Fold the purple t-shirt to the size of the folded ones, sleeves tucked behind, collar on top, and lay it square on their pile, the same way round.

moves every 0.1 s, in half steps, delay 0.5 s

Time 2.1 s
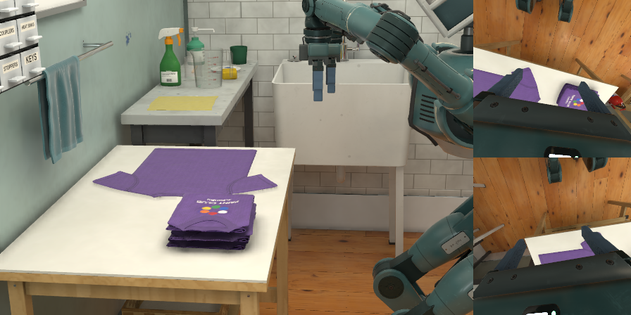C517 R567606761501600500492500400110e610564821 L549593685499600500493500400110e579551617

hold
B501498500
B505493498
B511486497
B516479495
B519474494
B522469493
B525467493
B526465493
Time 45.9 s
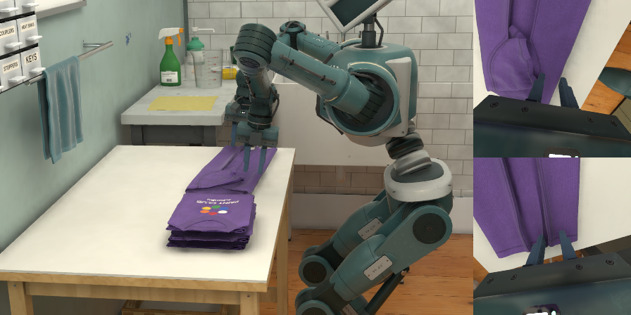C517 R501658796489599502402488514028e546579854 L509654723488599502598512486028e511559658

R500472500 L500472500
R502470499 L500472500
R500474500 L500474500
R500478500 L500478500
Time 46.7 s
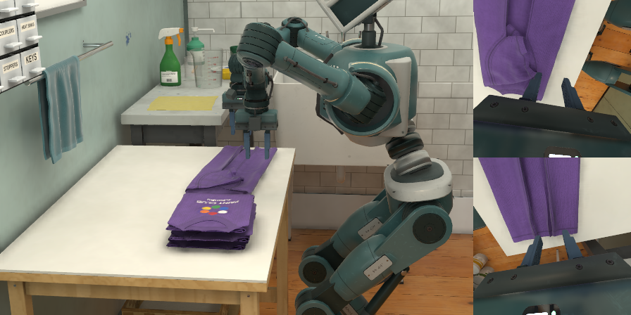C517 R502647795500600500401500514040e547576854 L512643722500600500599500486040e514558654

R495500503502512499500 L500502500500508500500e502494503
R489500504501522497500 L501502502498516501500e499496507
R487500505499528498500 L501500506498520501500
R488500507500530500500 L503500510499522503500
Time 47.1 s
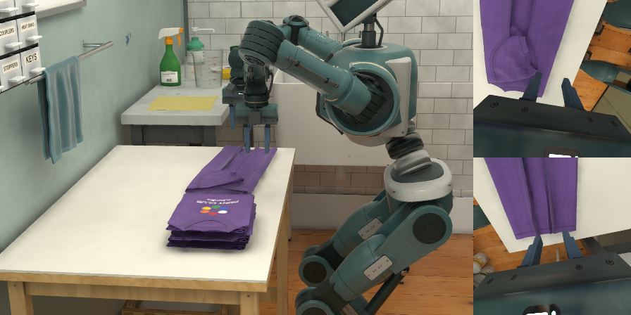C517 R503644795500600500401500514040e548575854 L512640722500600500599500486040e515557653

R486498508502532499500e494494494 L505500513497524504500
R483498507502532499500e493490492 L507500517497526504500
R485500506500534500500e496490493 L505500522497528504500
R485500506500536500500e494498494 L507500526497530504500
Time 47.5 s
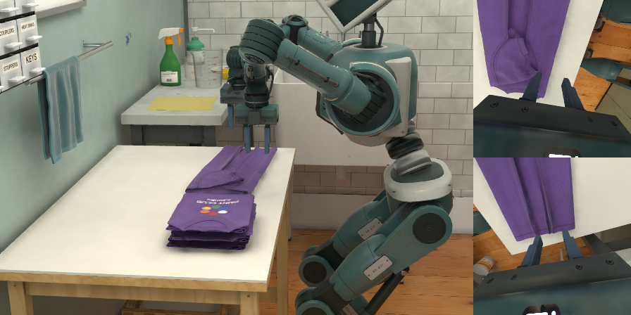C517 R501644796501600500403501524040e547575853 L512640722499600499598501479040e515556653

R485500506500538500500e494498494 L510500534497532504500
R487502505499538498500 L509500541497532504500
R487502505501538497500 L510502547497534504500
R487502505502538499500 L510502551497536504500
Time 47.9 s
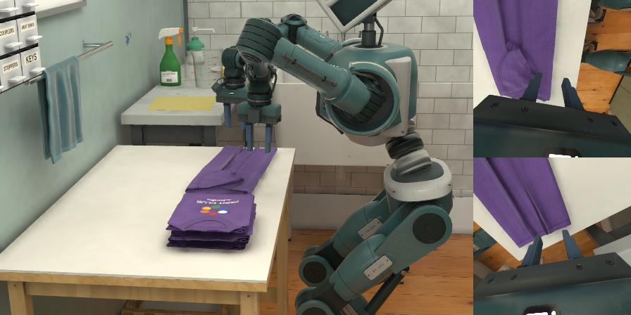C517 R498644797501600501411501546040e546574852 L513640726496600498592503461040e513556657

R490502506500538500500 L511502556497536504500
R491504505500538500500 L512502562497536504500e495500565
R493506504501538497500 L512504567497536504500e498502570
R492506502501538497500 L512504571497536504500
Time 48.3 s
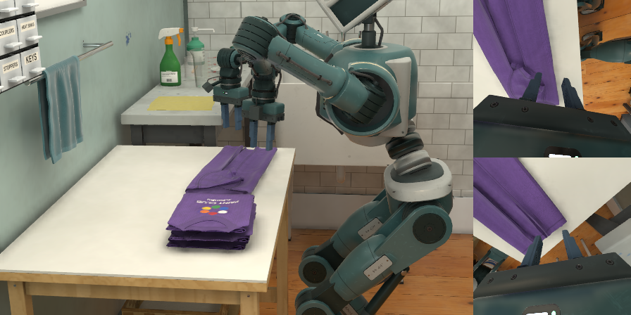C517 R495644798502600500428502569040e545573851 L515640733493600497580504441040e511556665

R493506504500540500500 L511506574497536504500
R497506502500538500500 L510506575497536504500
R497506504502536499500 L510508575497536504500
R497508504502536499500 L509510573498536505500
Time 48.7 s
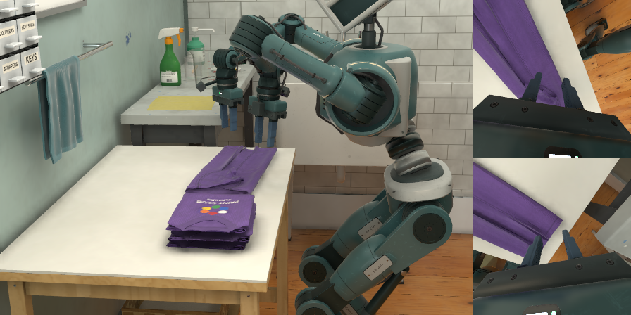C517 R493645800503600500450502587040e544573850 L518641746489599497561504421040e509556678

R498510501500536500500 L510512570500536504500
R500510500500534500500e498494497 L508512567499534503500
R500510500499532498500 L505514562497532504500
R501510502499530498500 L504516557497530504500
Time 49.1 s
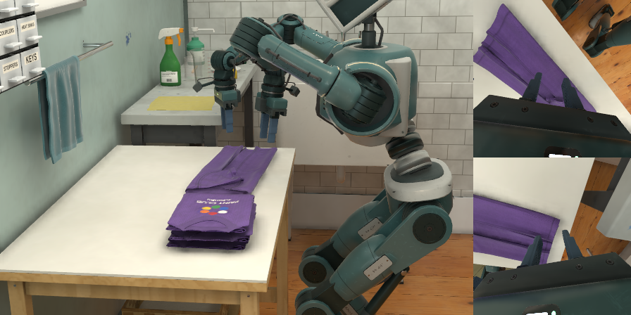C517 R492646800504600499477502597040e544573850 L520642762486599498538503408040e509559694

R503512501500528500500 L506516552499528503500
R502512499502524499500 L503516546499528503500
R502512499502514499500 L501518538499526503500
R503512501 L499518531499522503500
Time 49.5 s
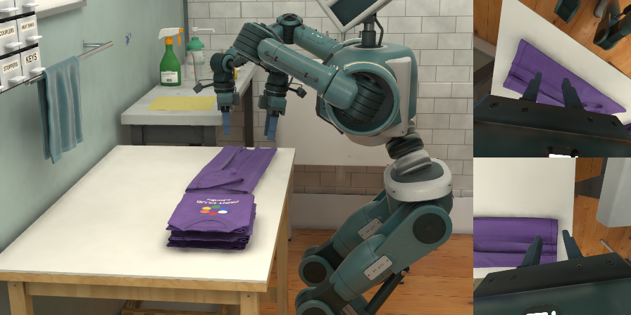C517 R491648800505600499503501600040e543573849 L522644776483599500513502401040e511564707

R504512500 L499518526499520503500
R504512500 L500518521499518503500
R503512501 L499516514
R503512501 L499514510501504502500
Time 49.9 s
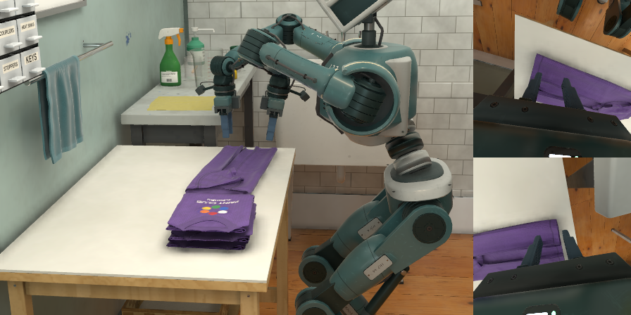C517 R492650800505600498522500598040e543573849 L523648787481598502492501400040e514569717

R502512499 L498512508e498516505
R503510498 L498512505500500500500e495522503
R504510500 L499508503e496516500
R503508501 L500504500e497506499
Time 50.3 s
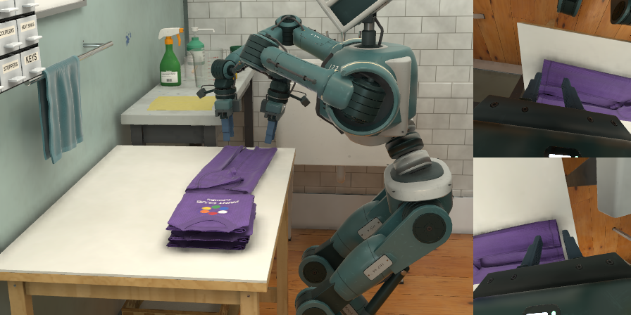C517 R493653801505600499523500597040e542574849 L523652792480598504478499402040e515573721

Le498504501
hold
hold
R500504500 L498502501
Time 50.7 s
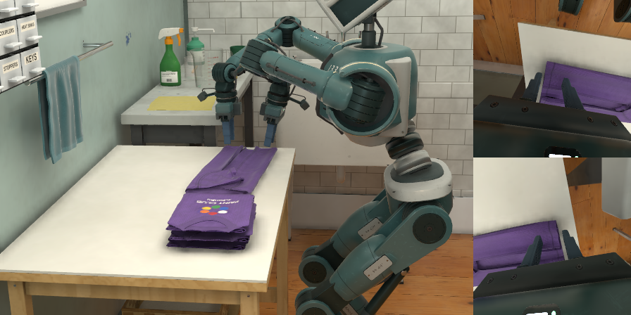C517 R493655800505600499522500597040e542575849 L522654794480598504477500403040e515576723

R500508500 L498506501
R500512500 L500512500
R500514500 L500514500e496516500
R502516499 L498516501e495518498
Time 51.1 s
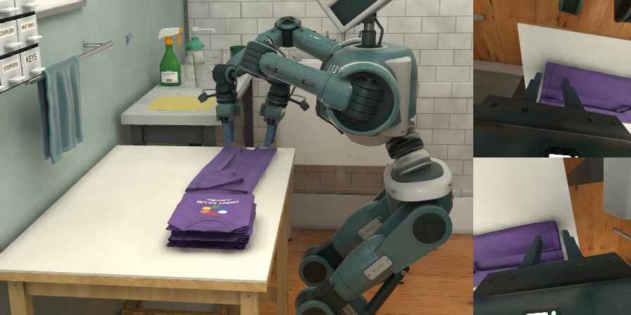C517 R493656801505600499522500597040e542575849 L522655794479598504478500403040e515577723

R502516499 L498514501e496518500
R500514500 L498512501e497512499
R500510500 L500508500
L500504500
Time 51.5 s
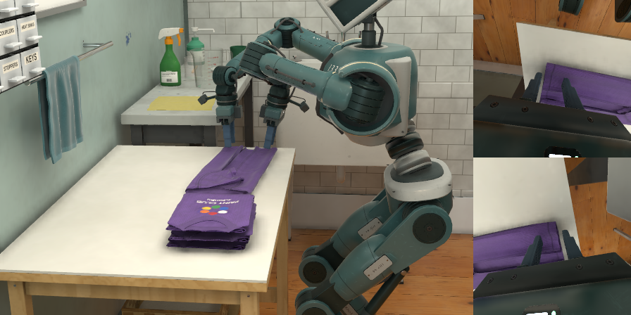C517 R493658801505600499522500597040e542576849 L522656794479598504478500403040e514578723

hold
L500500500502500499500
hold
hold
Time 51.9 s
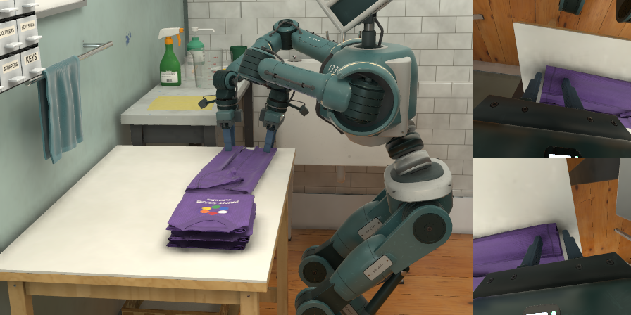C517 R493661800505600499522500597040e541577849 L522659794479598504478500403040e514582723

hold
R500502500 L500504500
R500506500 L498506501
R500510500 L498506501
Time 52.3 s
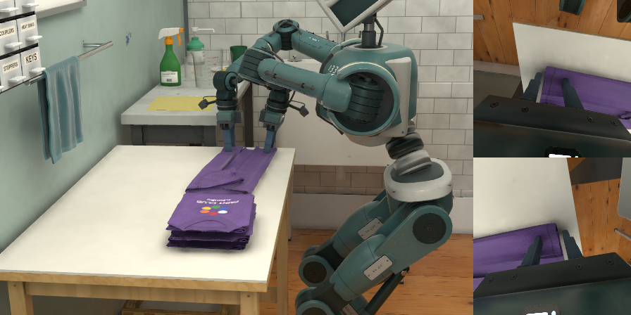C517 R494661800505600499522500597040e541578849 L522660794480598505478500403040e513582723

R500508500 L498506501
R500508500 L500508500
L498508501
hold
hold
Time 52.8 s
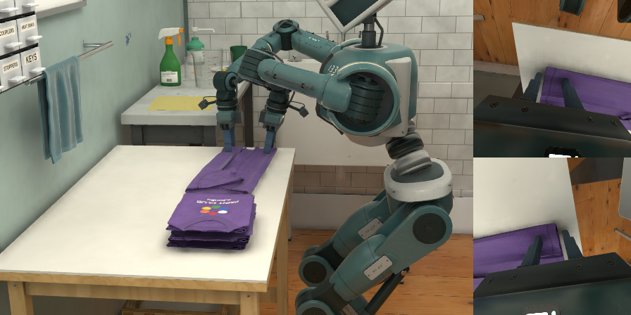C517 R494662800505600499522500597040e541578849 L522660794480598505478500403040e513582723

hold
hold
hold
R501508502500502500496 L500506500500500500495
hold
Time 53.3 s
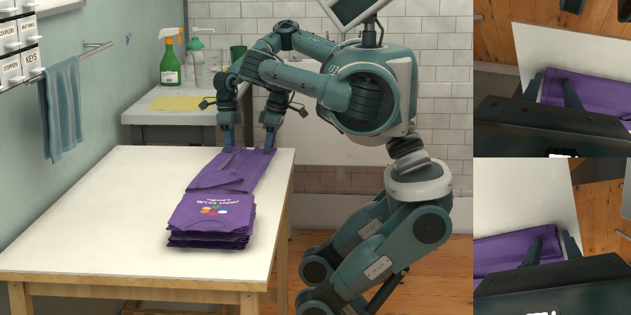C517 R493662800505600498522501597040e541578849 L522661794480598505478500403040e513583723

L498506501
hold
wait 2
L498508501
hold
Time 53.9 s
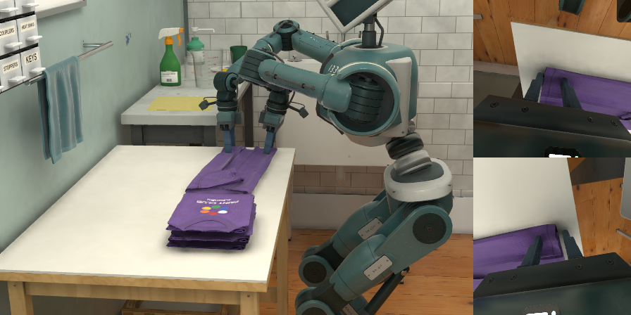C517 R494662800504600498523501597040e541578850 L522661794479598504478499403036e514583723

R501508502502500499496 L500506500502500499496
hold
hold
hold
hold
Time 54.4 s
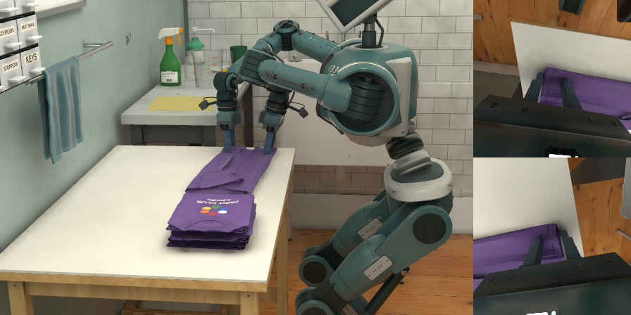C517 R493662800504600498523501597036e541578850 L522661794480598504478499403036e514583723

hold
L499508503
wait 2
L500506500
R502510503
hold
R502508503
L500508500
R501508502503500496497
R501508502501500497509
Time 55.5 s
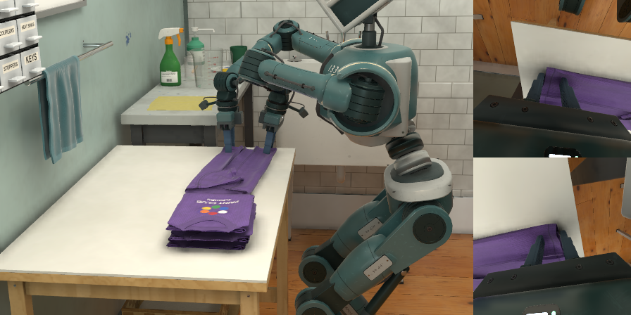C517 R493662800504600498523501597032e541578850 L522661794480598504478500403032e513583723

R502510503502500499500
hold
R503508501502500499496 L500508500500500500496
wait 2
R502508503 L501506502
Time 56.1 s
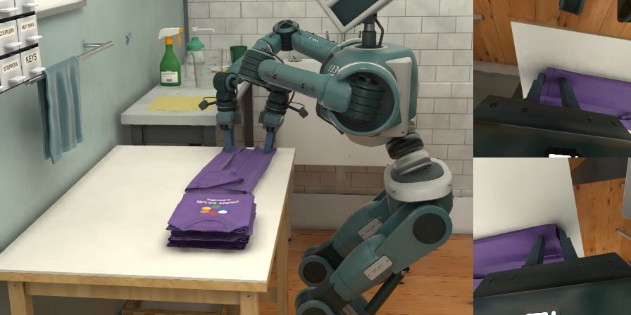C517 R493662800505600498523501597031e541578849 L522661794480598505478500403032e513583723

R502508503501500497495 L499506503502500499495
hold
hold
L500508500
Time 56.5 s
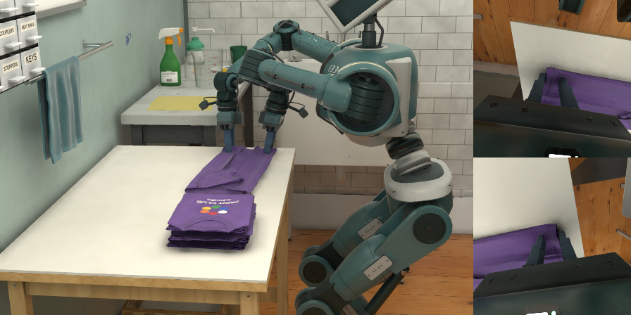C517 R493662800504600498523501597028e541578850 L522661794479598504478499402028e514583723

R502510503502500499496 L500508500500500500496
hold
hold
hold
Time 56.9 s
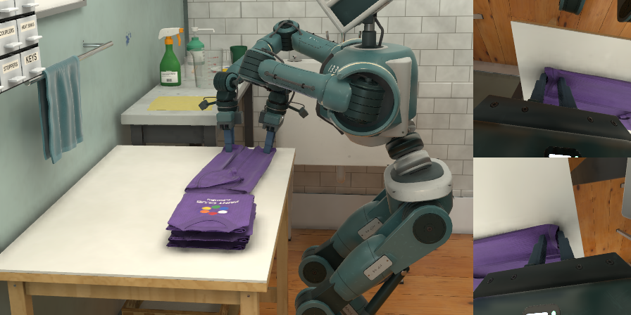C517 R493662800504600498523501597023e541578850 L522661794479598504478500402023e514583723

R502508503501500497496 L501506502502500499496
hold
hold
hold
R501510502502500499494 L500508500500500500494
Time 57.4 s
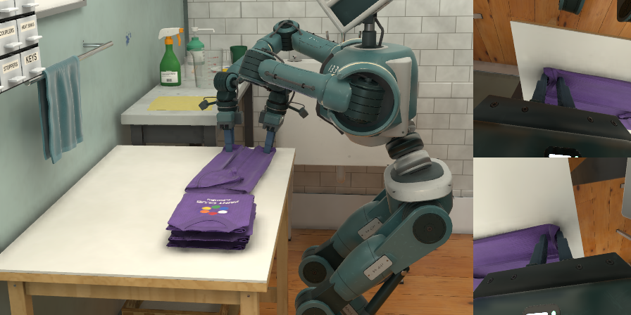C517 R493662800504600498523501597019e541578850 L522661794479598504478499402020e514583723

hold
hold
hold
R502508503502500499495 L501506502501500497495
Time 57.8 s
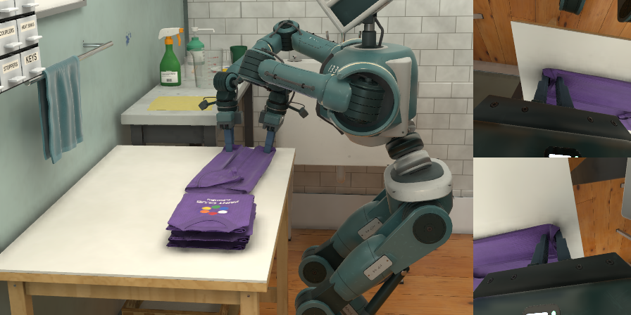C517 R493662800505600497523501597016e541579850 L522661794479598504478500402016e514582723

R502508503502500499495 L501508502501500497495
hold
hold
L500506500
L500506500500502500490
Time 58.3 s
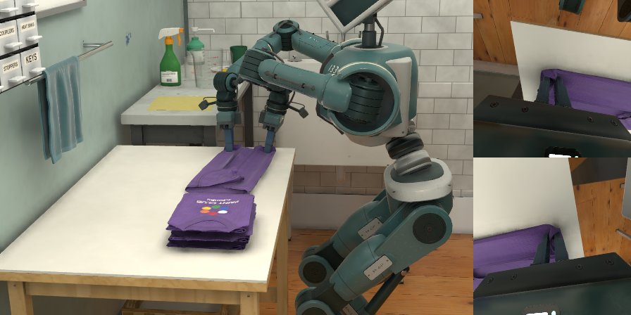C517 R493662800504600498523501597010e541578849 L522661794479598504478500402011e514582723

R504510503 L500508500
L500508500500500500500
hold
R502508503
hold
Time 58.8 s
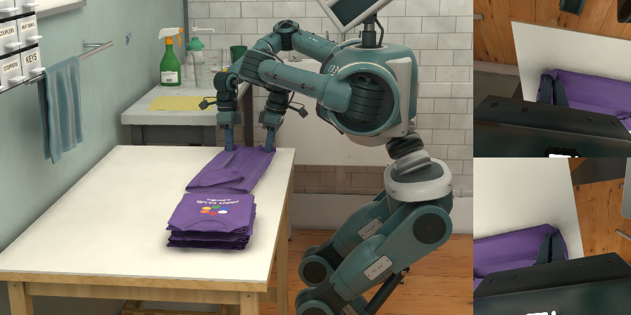C517 R493662800504600498523501597004e541578849 L522660794480598505478500402005e513583723

R501510502
hold
L500506500
R502508503
L500508500
hold
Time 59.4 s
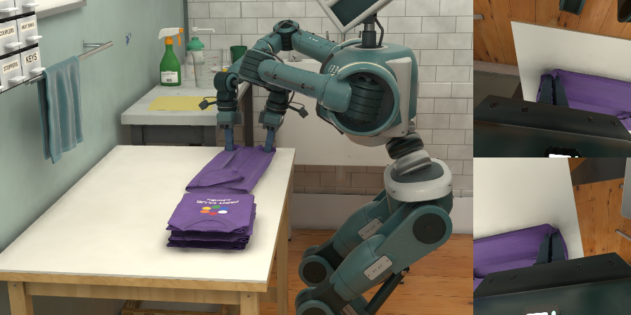C517 R493662800504600498523501597004e541578849 L522661794480598505478500402004e513583723

hold
hold
R501510502
hold
hold
R502508503
hold
hold
L500506500
hold
R501510502
L500508500
hold
R502508503
hold
hold
hold
R501510502
hold
L500506500
R502508503
L500508500
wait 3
R501510502
hold
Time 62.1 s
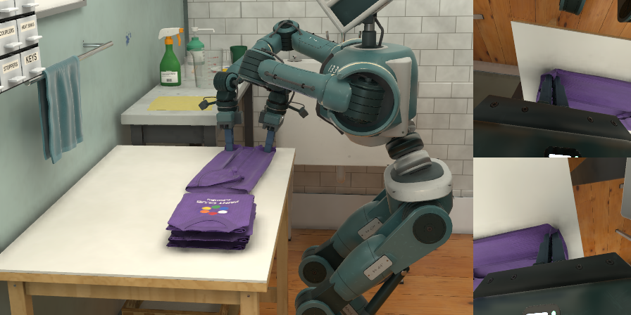C517 R493662800504600498523501597004e541578849 L522660794480598505478500402004e513583723

hold
hold
R502508503
hold
hold
L500506500
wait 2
R502502499503500496500 L499500498
R501494497504500495500 L500492496502500499500
R501484493 L498482492
R499476489504500500500 L497476490504500500500
R498472488504500500500 L497472486
R496470484503500498500 L497470486503500498500
R495466482503500498500 L496466484503500498500
R495464482504500500500 L495466480504500500500
R495464480504500500500 L495464478504500500500
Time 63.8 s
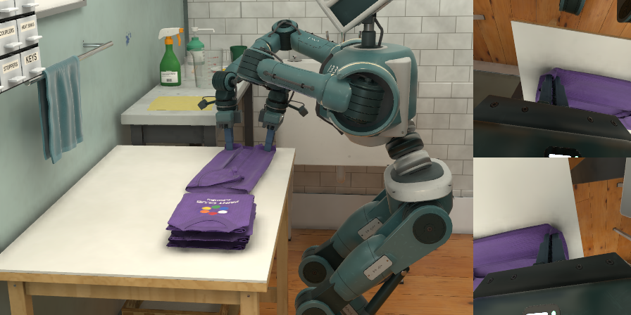C517 R493661800506600500523499597004e540577848 L521659793480598505478501403004e513581722

R496462477504500500500 L495464478505500497500
R494462473505500497500 L494464476505500497500
R493464472505500497500 L494464473504500500500
R493464472504500500500 L493464472504500500500
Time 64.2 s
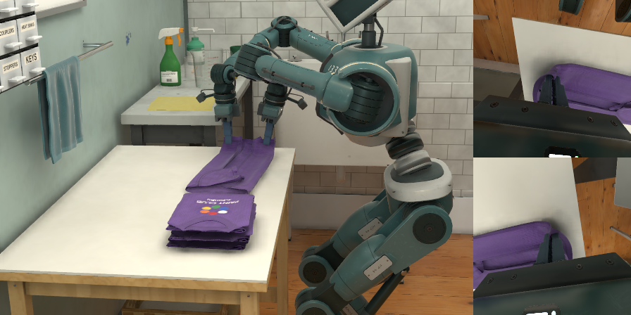C517 R493654796507600503523496597004e539574846 L521652790481598508478504403004e511577716

R494466473504500500500 L493466472503500498500
R493468472506500499500 L493468472505500497500
R492470470 L493470472
R492472470504500500500e488478466 L492472470504500500500
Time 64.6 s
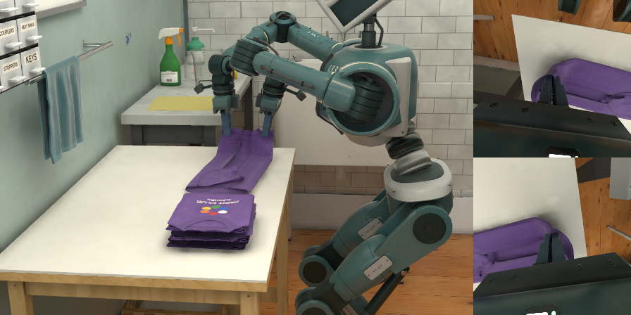C517 R492646792508599506523492597004e536570841 L519644785482598512478508403004e508573709

R493474472503500498500 L493476472504500500500
R494478473503500498500 L492478473503500498500
R495482475504500500500 L494480476503500498500
R495484478504500500500 L495484478
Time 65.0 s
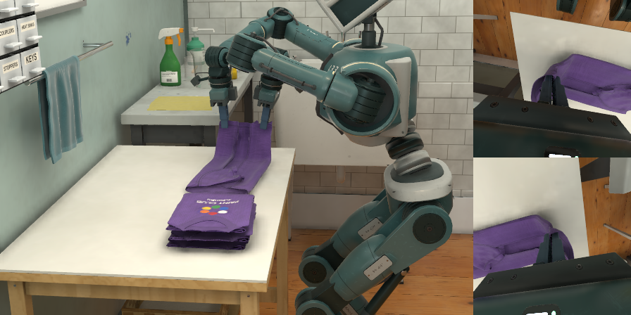C517 R490639786508599510522488597004e533566835 L518637779482597515478511403004e506569700

R495486480 L495486480504500500500
R495488482502500499500 L496490481
R497492486 L497492486
R498496492502500499500 L498496492
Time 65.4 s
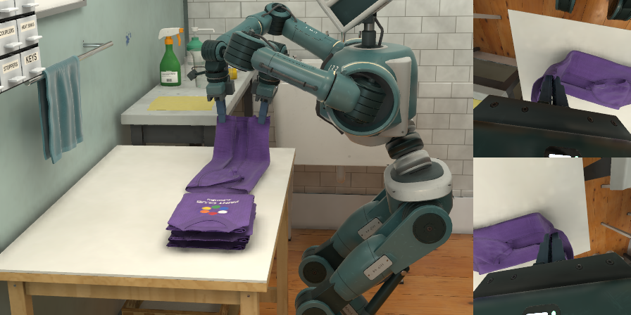C517 R489633779509599513522485596004e531562829 L516631773483597518478514404004e505567691

L499498498502500499500
R500500500
hold
hold
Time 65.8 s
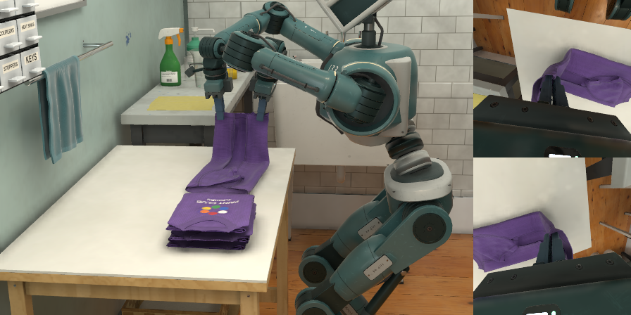C517 R488630775510598515522483596004e529561824 L515628768483596521478517404004e505566685

hold
hold
hold
hold
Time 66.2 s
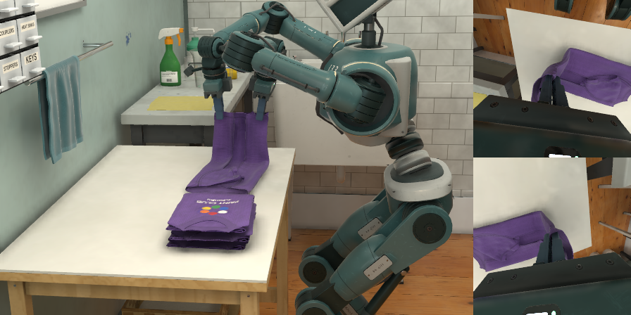C517 R487629774510598516522482596004e528561822 L515627767484596521478518404004e504566684

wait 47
B500502500
B500507500
B501514500
B502520500
B503525500
B503529499
B503532499
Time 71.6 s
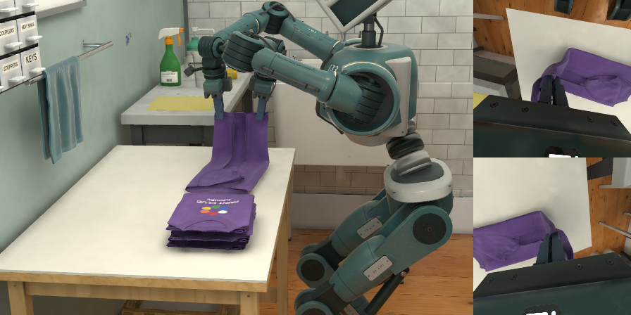C517 R487629774510598516522482596004e529561822 L515627767484596521478518404004e504566683

B504535500
B504536500
B504537500
B504536500
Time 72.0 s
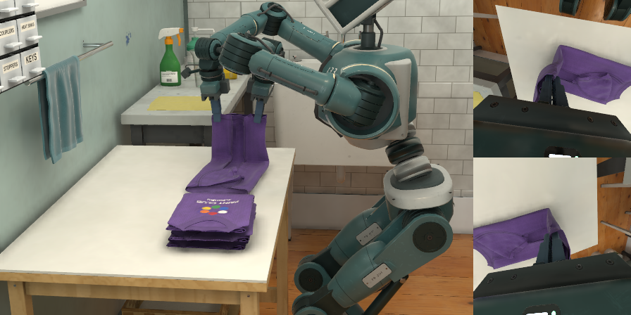C517 R485629765510598516522482596004e527561815 L513627758484596521478518404004e503566676

B504534499
B503531499
B502527500
B502523500
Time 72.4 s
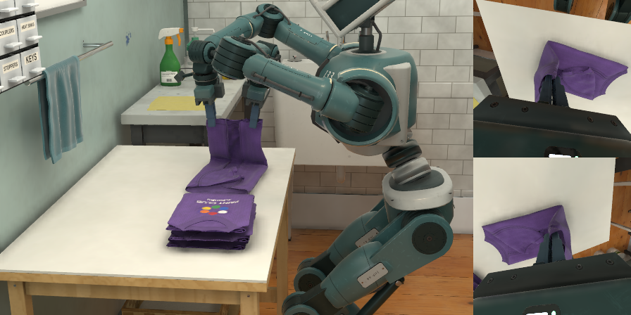C517 R482629750510598516522482596004e523561801 L510627744484596522478518404004e499566662

B502518500
B502513500
B501507500
hold
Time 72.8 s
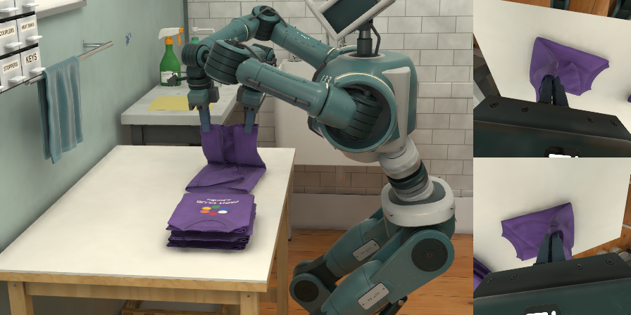C517 R478629736510598516522482596004e520561786 L506627730484596522477518404004e496566647

hold
hold
hold
hold
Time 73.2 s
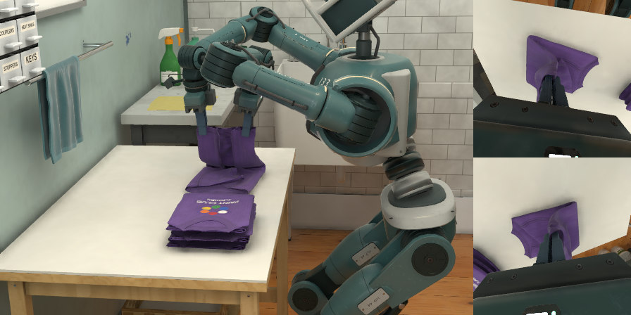C517 R477629729510598516522482596004e518561778 L505627723484596522477518404004e494566639

hold
hold
hold
R500502496503500501500 L500502496502500499500
R498506492505498502500 L498506492504500500500
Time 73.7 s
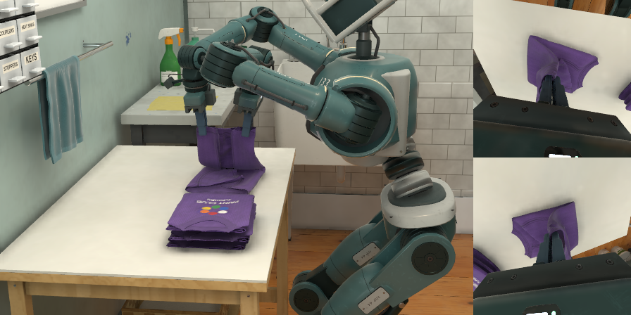C517 R477629729510598516522482596004e518561778 L505627723484596522477518404004e494566639

R497508486507498501500 L497508486508498498500
R496510484508500498500 L496510484510498497500
R496512481510500497500 L496514481510500497500
R495516480512500498500 L496516481512500498500
R495518478512500498500 L496518477512500498500
R494520476514500497500 L495520475514500497500
R493522474514500497500 L494522476516500496500
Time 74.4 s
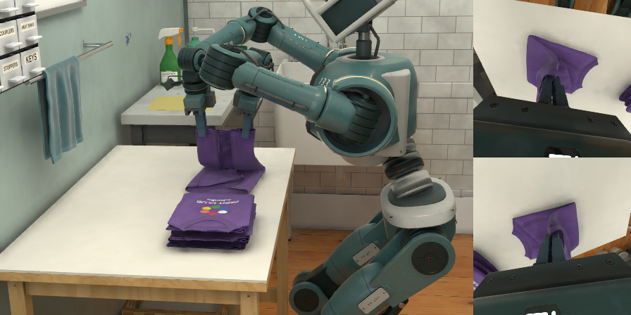C517 R476630728509598519522479595004e517561775 L504628721484596524478521405004e493567636

R494524473517500497500 L494524473516500496500
R494526473517500497500 L495526475516500496500
R494528473516500496500 L495528475516500496500
R493530474514500497500 L494528476517500497500
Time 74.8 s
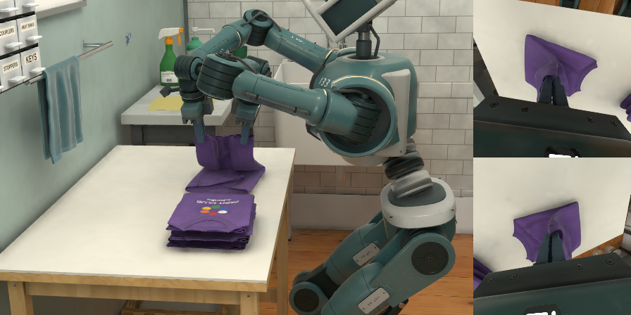C517 R475633724512596527521471593004e513562767 L503632717486594532479529407004e492571627

R494530476517500497500 L494530476517500497500
R495530478517500497500 L497530479516500496500
R495530480514500497500 L496530481516500496500
R497528483514500497500 L495528482516500496500
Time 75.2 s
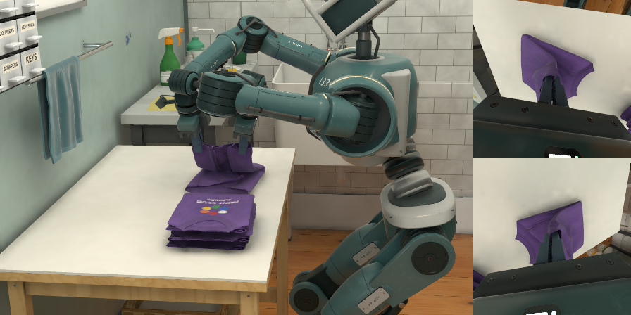C517 R474638718514591538520460589004e509566755 L502637711489590543480540411004e492579615

R497528483514500497500 L496526484514500497500
R497526486514500497500 L498526488512500498500
R497524490512500498500 L499524489512500498500
R498522492511500499500 L497520490512500498500
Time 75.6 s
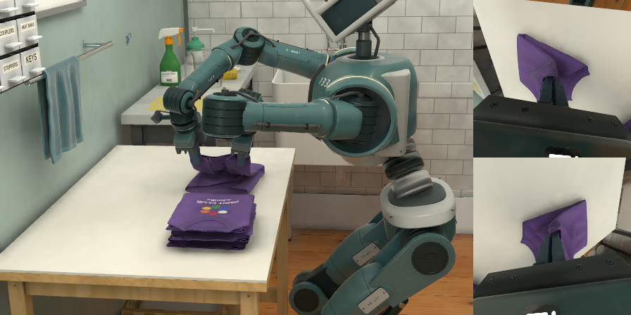C517 R473645713516586549519449584004e507572743 L501643706491584553481551416004e494587604

R498520492509500500500 L498518492510500497500
R499514494508500498500e501530481 L499516494508500498500e511510487
R498510497506500499500e499528489 L500512496506500499500
R499506498
